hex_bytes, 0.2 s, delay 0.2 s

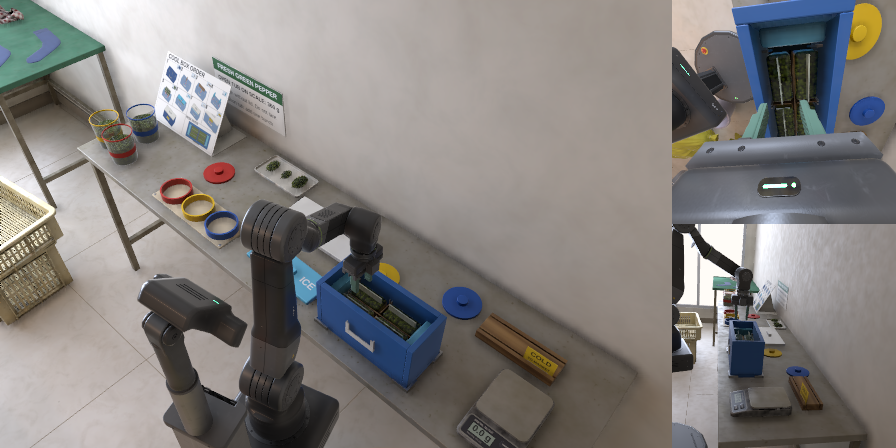R 66 1218 982, 0 100 0, 68 0 73, 45. Base. Camera 2261, 0 71 70, 100 0 0

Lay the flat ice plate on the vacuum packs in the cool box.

AB081B83D7FD7F380D980800800800
